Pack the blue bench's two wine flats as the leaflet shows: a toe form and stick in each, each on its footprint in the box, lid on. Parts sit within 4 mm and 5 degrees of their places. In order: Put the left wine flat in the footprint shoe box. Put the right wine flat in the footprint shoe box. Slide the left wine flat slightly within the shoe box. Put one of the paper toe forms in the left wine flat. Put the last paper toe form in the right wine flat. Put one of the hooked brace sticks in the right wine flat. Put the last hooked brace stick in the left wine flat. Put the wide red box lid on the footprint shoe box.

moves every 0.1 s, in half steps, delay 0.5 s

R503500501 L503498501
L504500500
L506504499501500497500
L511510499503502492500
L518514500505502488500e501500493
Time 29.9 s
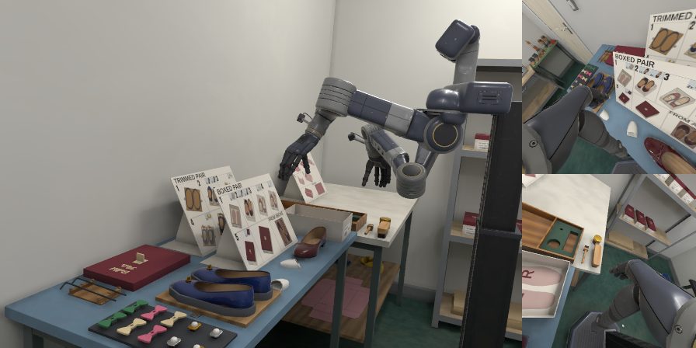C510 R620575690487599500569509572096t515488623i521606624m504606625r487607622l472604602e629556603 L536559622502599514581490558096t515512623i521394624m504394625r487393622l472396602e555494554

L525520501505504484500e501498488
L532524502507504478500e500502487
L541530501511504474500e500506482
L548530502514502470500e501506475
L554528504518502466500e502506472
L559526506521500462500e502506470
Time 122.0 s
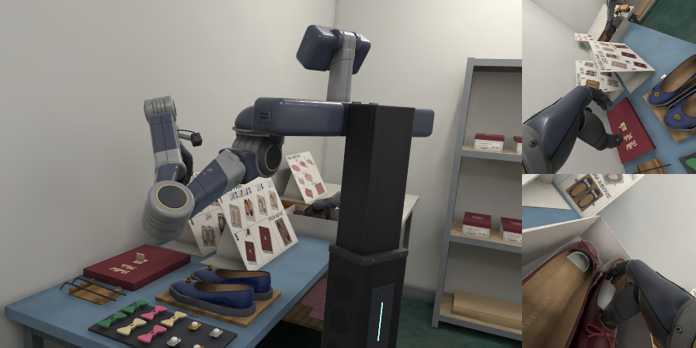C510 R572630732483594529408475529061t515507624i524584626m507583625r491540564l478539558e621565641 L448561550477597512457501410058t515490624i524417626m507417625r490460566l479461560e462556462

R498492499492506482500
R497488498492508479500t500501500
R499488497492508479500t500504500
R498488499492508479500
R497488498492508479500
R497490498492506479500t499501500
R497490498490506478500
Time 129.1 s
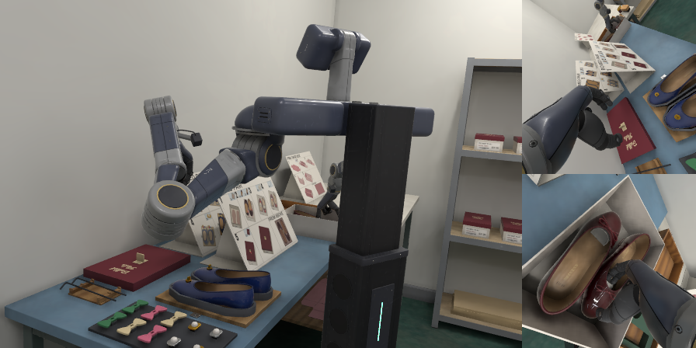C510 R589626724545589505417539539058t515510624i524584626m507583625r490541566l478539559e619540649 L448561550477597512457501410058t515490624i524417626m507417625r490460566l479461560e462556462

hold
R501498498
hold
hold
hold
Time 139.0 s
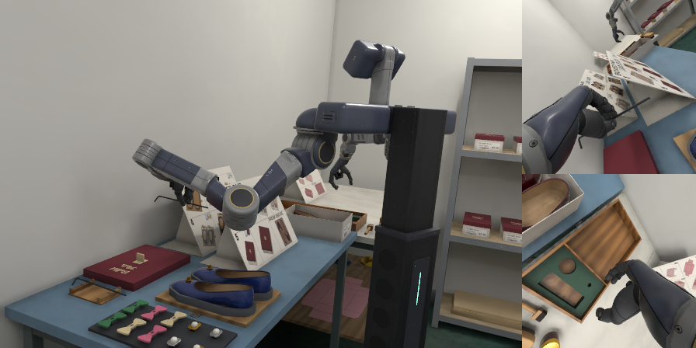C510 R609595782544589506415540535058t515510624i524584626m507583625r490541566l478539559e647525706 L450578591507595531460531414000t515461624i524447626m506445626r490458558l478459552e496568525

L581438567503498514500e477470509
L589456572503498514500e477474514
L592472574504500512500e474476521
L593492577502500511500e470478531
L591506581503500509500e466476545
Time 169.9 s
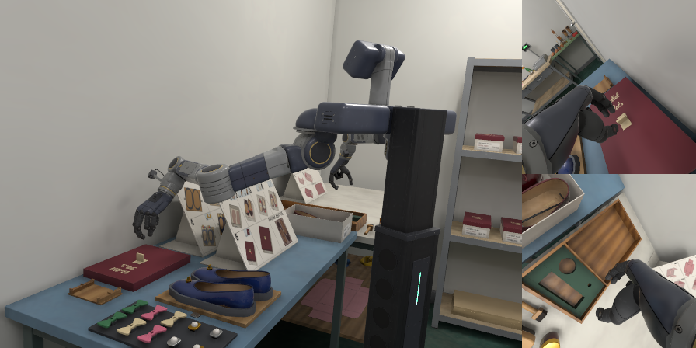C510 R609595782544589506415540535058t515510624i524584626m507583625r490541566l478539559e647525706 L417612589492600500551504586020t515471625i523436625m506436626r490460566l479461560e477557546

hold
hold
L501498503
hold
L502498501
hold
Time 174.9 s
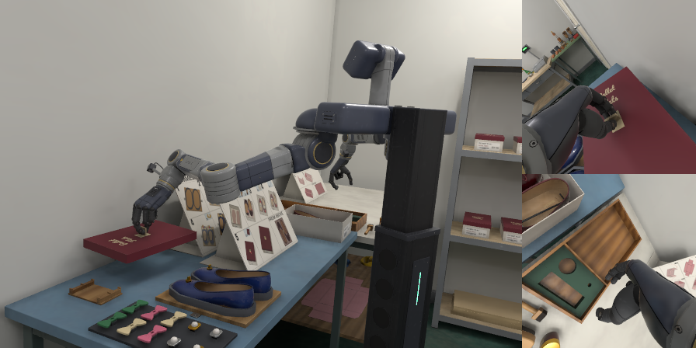C510 R609595782544589506415540535058t515510624i524584626m507583625r490541566l478539559e647526706 L420603579491600501556504583002t515462624i524444625m506444625r490459560l479460554e482554535

L512446482501514498500e510472470
L519420474501522498500e516458458
L524404470500526500500e522452452
L527396473500530500500e525452454
L529396481501532498500e526454460
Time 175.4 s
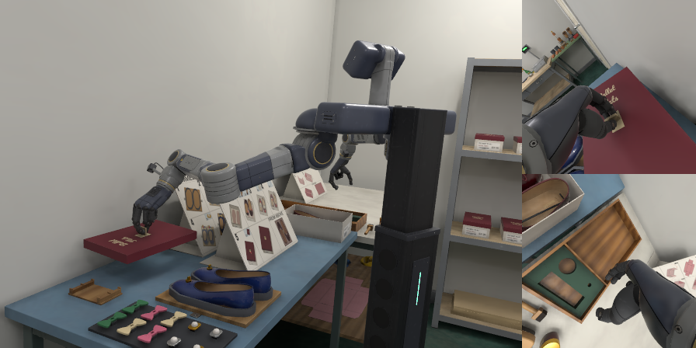C510 R609595782544589506415540535058t515510624i524584626m507583625r490541566l478539559e647526706 L420603579491600501556504583002t515462624i524444625m506444625r490458559l479460553e482554534

L532398492501536498500e525452466
L534400503500542500500e523452472
L539406521500546500500
L542414542500546500500
L545434563501544498500
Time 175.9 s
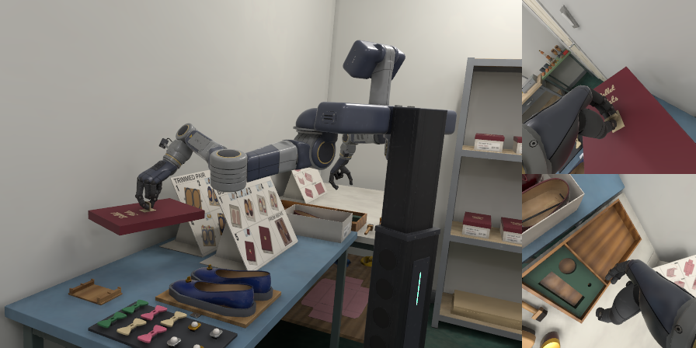C510 R609595782544589506415540535058t515510624i524584626m507583625r490541566l478539559e647525706 L425578573492600504574504567002t515462624i524444625m506444625r490458559l479460553e487544523

L546452580503542499500e478480524
L545468592502538501500e470480531
L543480595502532501500e463478545
L544488598503526499500e458484554
L542492597503524499500e464466555
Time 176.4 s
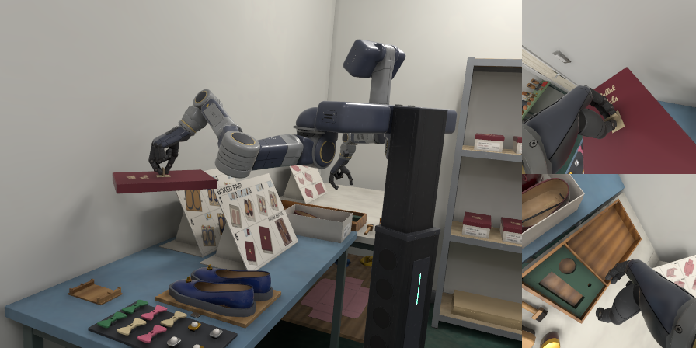C510 R609595782544589506415540535058t515510624i524584626m507583625r490541566l478539559e647525706 L436553579494600506594504533002t515462624i524444625m506444625r490458559l479460553e492533516

L542494597502522501500e470454554
L545498596502518501500e466464566
L547498597502516501500
L544498598502516501500e461500594
L545498596502514501500e463512600
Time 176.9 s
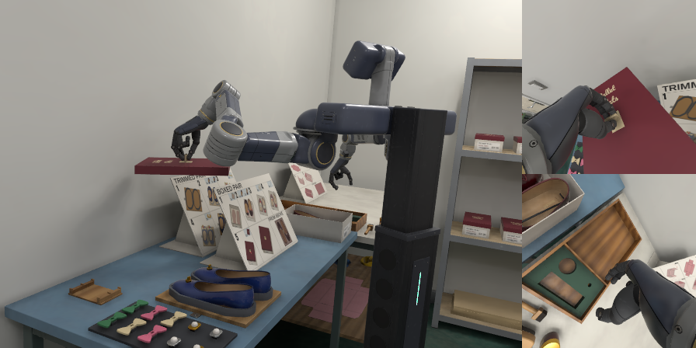C510 R609595782544589506415540535058t515510624i524584626m507583625r490541566l478539559e647526706 L448547605497600509600503502002t515462624i524444625m506444625r490458559l479460553e484527526

L548498595503514499500e471518607
L549498594503512499500e480516608
L552498593502512501500
L553496591502510501500e501484598
L553494591502510501500e509472592
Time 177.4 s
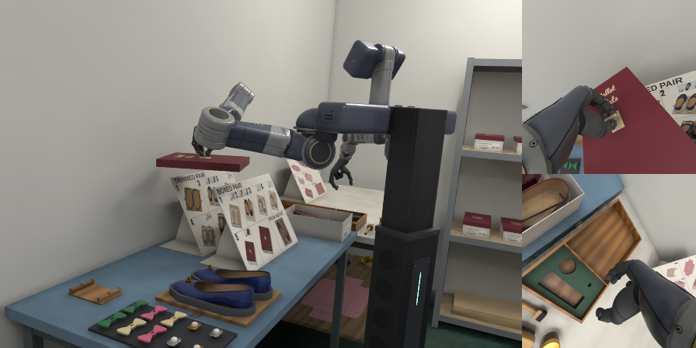C510 R609595782544589506415540535058t515510624i524584626m507583625r490541566l478539559e647525706 L460546632497599510599505485002t515462624i524444625m506444625r490458559l479460553e475520546

L555496591502508501500e517472592
L556496589502508501500e523482596
L558496588502508501500e529488595
L559496586502508501500e535490592
L561496585502506501500e542492589
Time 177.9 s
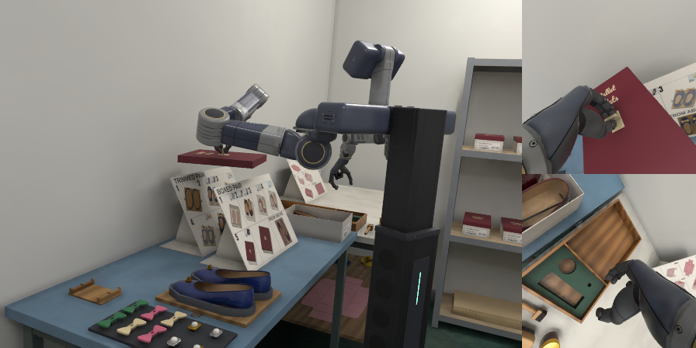C510 R609595782544589506415539535058t515510624i524584626m507583625r490541566l478539559e647525706 L473546658498599511597505475002t515462624i524444625m506444625r490458559l479460553e470521574

L564496585503506499500e549494589
L565498583503506499500e554496585
L567500580502504501500e560498580
L570504576502504501500e567502577
L574506574502504501500e573502571
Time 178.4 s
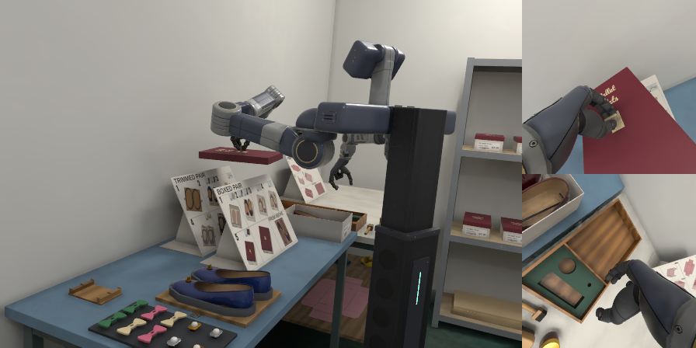C510 R610595782544589506415540535058t515510624i524584626m507583625r490541566l478539559e647525706 L488545681498599512595506468002t515462624i524444625m506444625r490458559l479460553e478515599

L577512569502504501500
L579518566502504501500
L581528560
L582538551503502499500
L579550537503502499500e573524538
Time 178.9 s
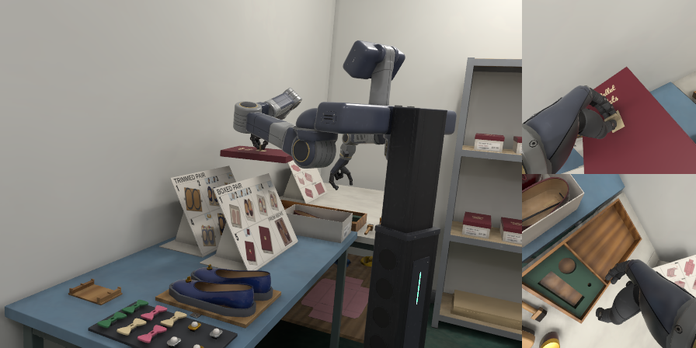C510 R610595782544589506415540535058t515510624i524584626m507583625r490541566l478539559e647525706 L508546707498599512593506463002t515462624i524444625m506444625r490458559l479460553e493514622

L576562523e562534529
L570574510
L563584498
L552590486
L544594476500502500500
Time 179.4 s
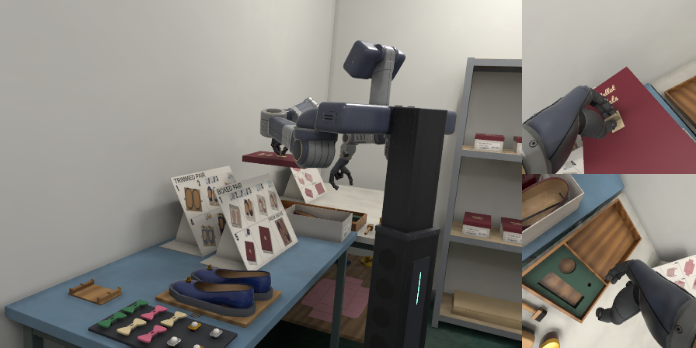C510 R610595782544589506415539535058t515510624i524584626m507583625r490541566l478539559e647525706 L531554724499599512592506461002t515462624i524444625m506444625r490458559l479460553e516518638

L537594469t500495499i499504499m500504498e505546503
L530590465e503542502
L522572469
L515552477
L507528485
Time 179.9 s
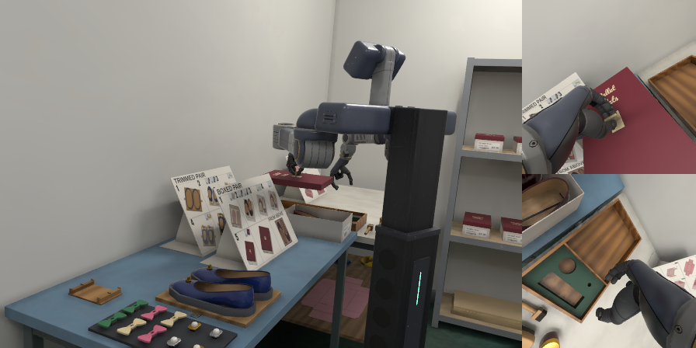C510 R610595782544589506415539535058t515510624i524584626m507583625r490541566l478539559e647525706 L548577725498599513592507461002t515462624i524444625m506444625r490458559l479460553e527530643

hold
hold
hold
hold
hold
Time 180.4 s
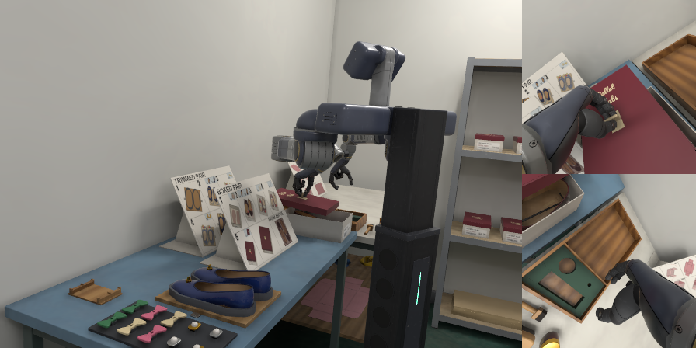C510 R610595782544589506415539535058t515510624i524584626m507583625r490541566l478539559e647526706 L555597718499599513591507460003t515463625i523445625m507445625r490458559l479460553e527541643

L496496495
hold
hold
hold
L525500497501500498500
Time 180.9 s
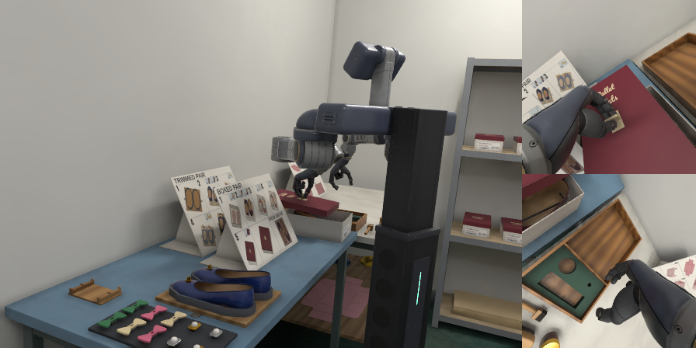C510 R610595782544589506415540535058t515510624i524584626m507583625r490541566l478539559e647526706 L555597718499599513591506460002t515463625i523445625m507445625r490458559l479460553e527541643

L552502498502498497500
L568504499503498495500
L569506500503500495500
L556514498502500497500e548506503
L538522496502500497500e537506502
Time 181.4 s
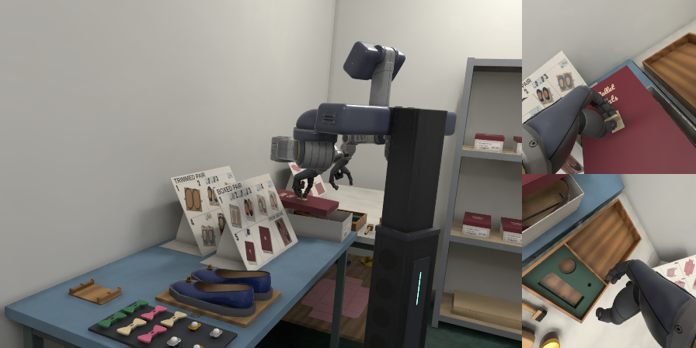C510 R610595782544589506415540535058t515510624i524584626m507583625r490541566l478539559e647526706 L555597718499599513592506460002t515463625i523445625m507445625r490458559l479460553e526541643

L517522496
L504518498
L498512499
L497508501t501493498i500502499m499503499
L496502502
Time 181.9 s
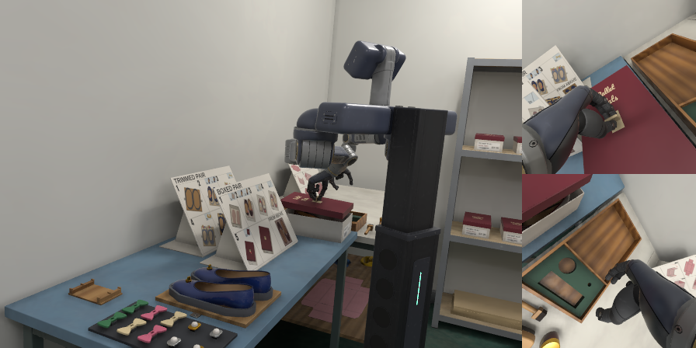C510 R610595782544589506415539535058t515510624i524584626m507583625r490541566l478539559e647525706 L571600719502599515592504461002t515463625i523445625m507445625r490458559l479460553e539543644

L498500503
L499502502
L498504499
L499506497
L501508496
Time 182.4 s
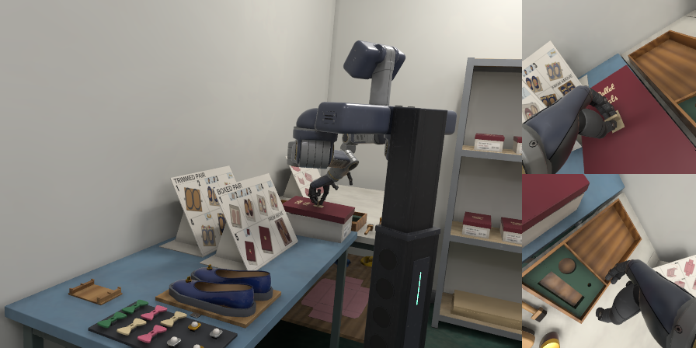C510 R610595782544589506415540535058t515510624i524584626m507583625r490541566l478539559e647525706 L572604719503599515592503461002t515463625i523445625m506445625r490458559l479460553e541545644

L501512496
L499512497
L498512496
L498510496497500498500
L497508498495498497500
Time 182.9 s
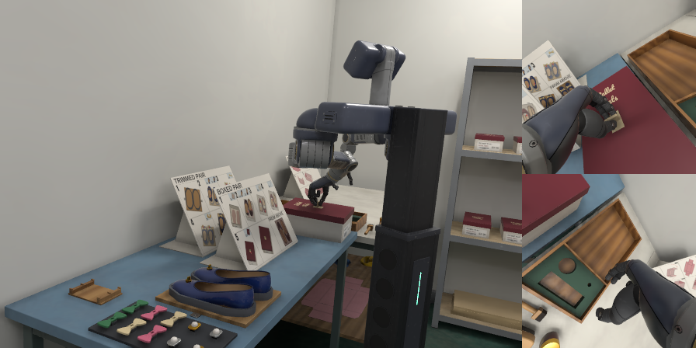C510 R610595782544589506415539535058t515510624i524584626m507583625r490541566l478539559e647525706 L572606720503599515592503461002t515462625i524445625m506445625r490458559l479460553e542546644

L498506499494500498500
L498506499496500499500
L501506498497500498500
L499504497
hold
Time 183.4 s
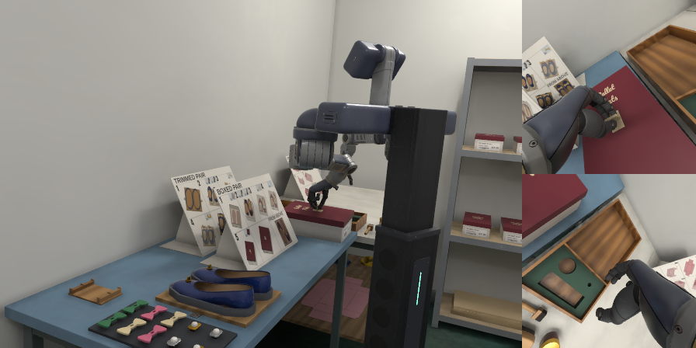C510 R610595782544589506415539535058t515510624i524584626m507583625r490541566l478539559e647525706 L572609720504599513592502461002t515462625i524445625m506445625r490458559l479460553e543547644

hold
Lt500497499i500501499m500501499
Lt499500500i500500501m500500501
Lt500502500i500498500m500498500
Lt500503500i500497500m500497500
Lt500504500i500496500m500496500
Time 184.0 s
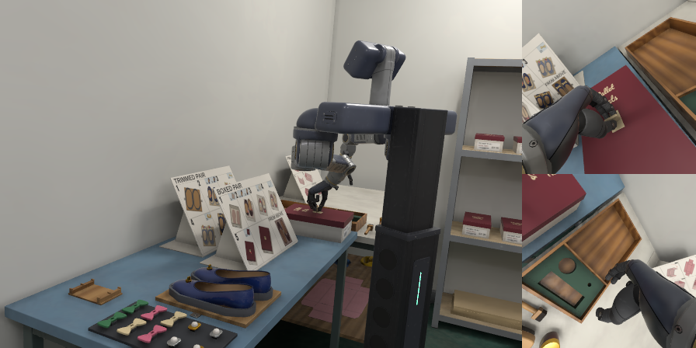C510 R610595782544589506415539535058t515510624i524584626m507583625r490541566l478539559e647525706 L572611720505599510592499461003t515463625i524445625m506445625r490458559l479460553e545548644

Lt500505500i500495500m500495500r500500502l500500502
Li500496500m500496500l500502503
Lt501502500
Lr500500502l501501503
hold
Lr499500502
Lr499500502l500500502
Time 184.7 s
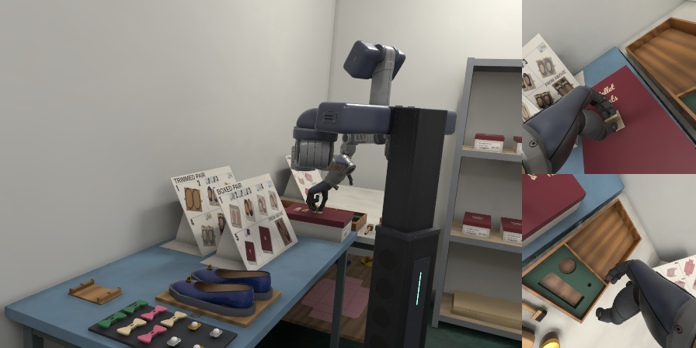C510 R610595782544589506415540535058t515510624i524584626m507583625r490541566l478539559e647525706 L572611720505599510592499461013t514468625i524440625m506440625r490458560l479460554e545548644

hold
Lr500500502
hold
Lr500501501
L499488497r500501501
L499472497
L497450493r500501501
L490430486e473464504
L473416475503500499500e446456503
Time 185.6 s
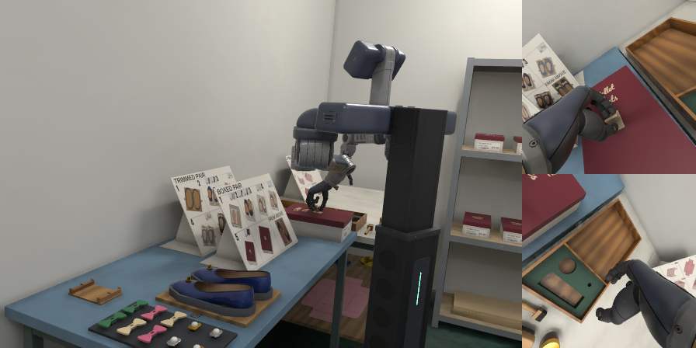C510 R610595782544589506415539535058t515510624i524584626m507583625r490541566l478539559e647525706 L572611720505599510592499461016t515469625i524438625m506438625r490458565l479461559e545548644

L452416459506500502500
L436422449506500502500
L428430441507500500500
L432448444507500500500
L445468452506500502500e430486471
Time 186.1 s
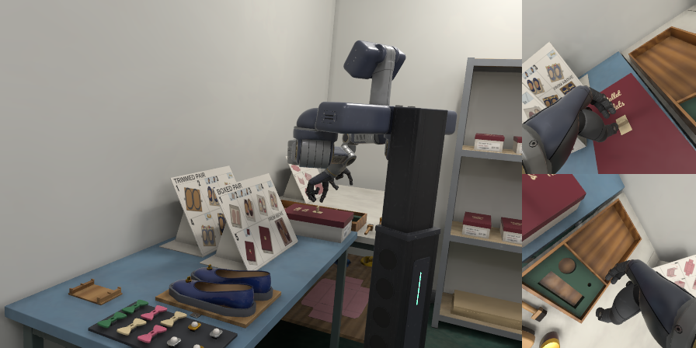C510 R610595782544589506415539535058t515510624i524584626m507583625r490541566l478539559e647525706 L570599719505599511592499461016t515469625i524438625m506438625r490460566l479461559e541543644

L464484467
L484494485
L496498495500498500500
hold
hold
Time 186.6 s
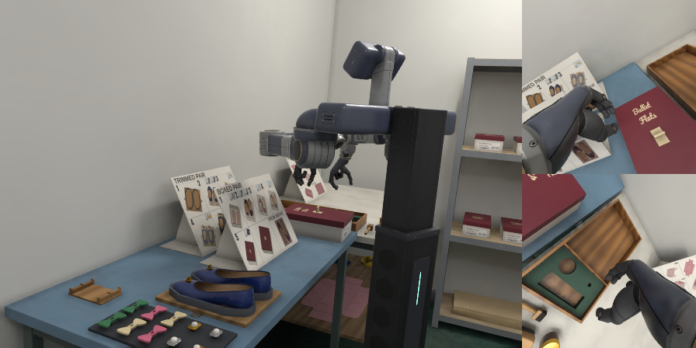C510 R609595782544589506415540535058t515510624i524584626m507583625r490541566l478539559e647525706 L555582707505598517592503461016t515469625i524438625m506438625r490460566l479461559e516536639

hold
hold
hold
hold
hold
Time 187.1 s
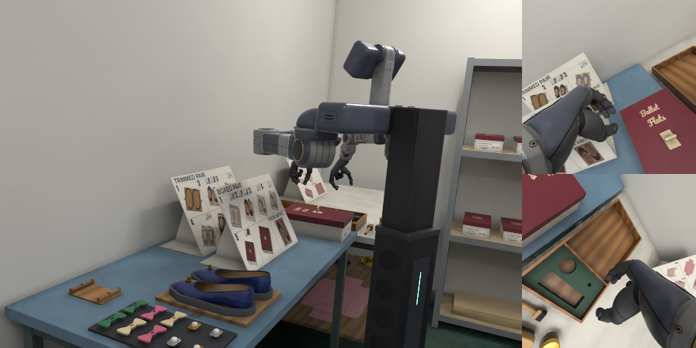C510 R610595782544589506415539535058t515510624i524584626m507583625r490541566l478539559e647525706 L550580704504598519592504461016t515469625i524438625m506438625r490460566l479461559e510535637

hold
hold
hold
hold
hold
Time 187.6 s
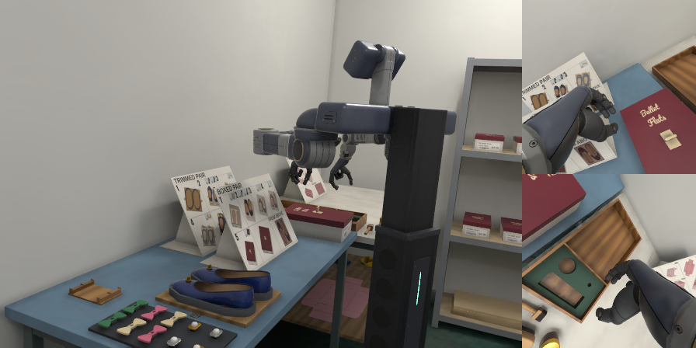C510 R610595782544589506415539535058t515510624i524584626m507583625r490541566l478539559e647525706 L550580704504598519592504461016t515469625i524438625m506438625r490460566l479461559e510535637

hold
hold
hold
hold
hold
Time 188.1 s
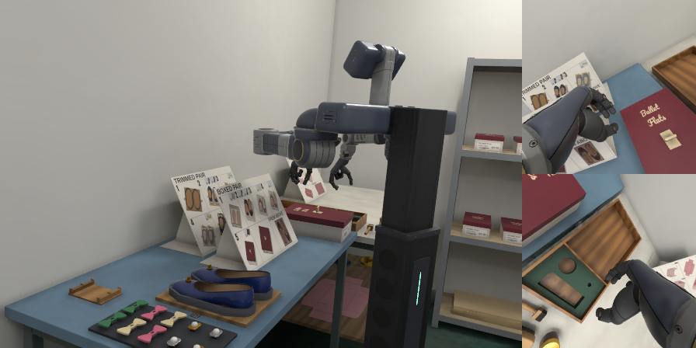C510 R610595782544589506415539535058t515510624i524584626m507583625r490541566l478539559e647525706 L550580704504598519592504461016t515469625i524438625m506438625r490460566l479461559e510535637

done
